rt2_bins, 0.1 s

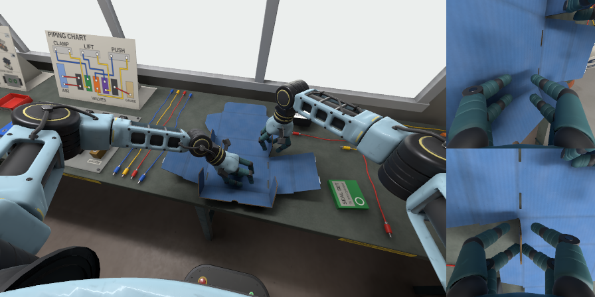R 579 -79 62, 0 4 -100, -5 100 4, 32, tips 19 -24 131, 19 24 131, -19 7 126, -19 -7 127. L 440 0 29, 4 -67 -74, 3 -74 67, 29, tips 19 23 131, 19 -22 130, -19 -22 130, -19 24 131. Base. Head 11 52. Camera 126 15 577, 61 12 -78, 20 -98 0

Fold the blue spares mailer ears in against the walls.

0 121 128 129 128 128 128 184 128 128 128 128 128 128 128 128 128 128 128 128 128 128 128 128 128 128 142 128 128 128 128 128 128 128 127 128 128 128 128 128 128 128 128 128
